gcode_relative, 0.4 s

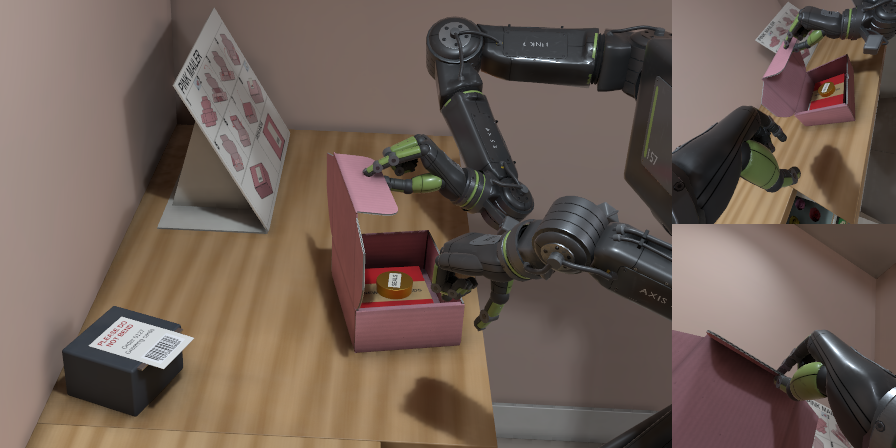R 520 -51 212, 98 2 -19, 19 -1 98, 0, tips 15 42 124, 16 56 126, 6 46 62, -10 43 56, -22 42 51. L 457 242 176, 12 -18 -98, -54 82 -22, 26, tips 15 -18 125, 15 -75 125, 6 -43 74, -10 -40 66, -21 -39 59. Base. Camera 783 1279 872, -14 -87 -48, -99 14 3

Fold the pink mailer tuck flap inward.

T1 G91 G1 X-2.2 Y-0.2 Z3.4
T1 M100 (thumb) -1.5 -12.6 4.7
T1 M100 (index) -2.5 16.8 7.2
T2 G91 G1 X9.3 Y-5.1 Z1.6 A-6.7 B3.6 C6.2 S26.4
